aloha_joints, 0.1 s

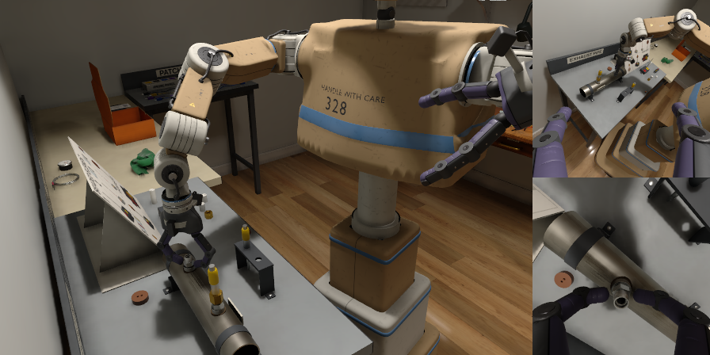R joints 97 0 -128 55 -60 26 35, 490 -160 102, 0 0 -100, -41 91 0, 27, tips 0 -22 130, 0 21 131. L joints 105 77 -63 111 -71 48 -167, 348 273 455, 21 -80 -56, -81 -46 36, 126, tips 0 75 146, 0 -74 147. Torso joints 599. Base. Camera 858 495 660, -61 -65 -44, -71 70 -6
[1.828, 1.350, -1.093, 1.935, -1.239, 0.832, -2.919, 1.00, 0.000, 0.075, 0.146, 0.000, -0.074, 0.147, 1.688, 0.008, -2.239, 0.965, -1.053, 0.457, 0.619, 0.21, 0.000, -0.022, 0.130, 0.000, 0.021, 0.131, 0.599, 0.000, 0.000, 0.000]

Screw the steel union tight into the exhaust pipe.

[1.817, 1.357, -1.094, 1.943, -1.229, 0.829, -2.919, 1.00, 0.000, 0.075, 0.146, 0.000, -0.074, 0.147, 1.694, 0.002, -2.271, 0.978, -1.021, 0.471, 0.174, 0.22, 0.000, -0.023, 0.130, 0.000, 0.022, 0.131, 0.603, 0.000, 0.000, 0.000]
